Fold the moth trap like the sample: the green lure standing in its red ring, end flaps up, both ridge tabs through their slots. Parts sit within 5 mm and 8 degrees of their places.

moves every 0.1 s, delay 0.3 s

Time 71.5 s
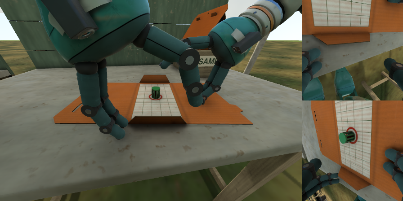C531 R519523307429570500570571500100t500441646i512558647m488557647e614509262 L502523278542591499591458500099t500559645i512442647m488442647e415509284 E500532

R498502499m500501500 L511502500500500504500e515487509
L505501500e507493504
R499502499500500500500m500502500
hold
Ri500502500
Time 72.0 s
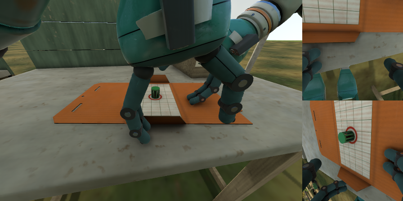C531 R518524307429571500571571500099t500441646i512557646m488557647e613509262 L512526277526597500597474500099t500559645i512442647m488442647e430497294 E500532

hold
R500503500m500503500 L500500503
R500505500 L499500505
Ri500503500 L499500507
Rm500504499 L500500508
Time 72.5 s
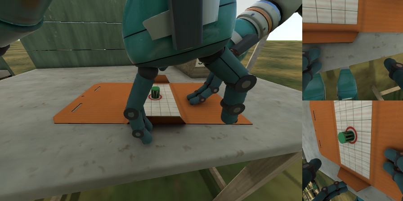C531 R518524307429571500571571500099t500441646i512557647m488557647e613509262 L512526277526597500597474499099t500559645i512442647m488442647e430497295 E500532

Rm500505499 L500500508
Ri500505500 L500499507
Rm500506499 L500500507
Ri500506500 L500500506
Rm500507499 L500500504
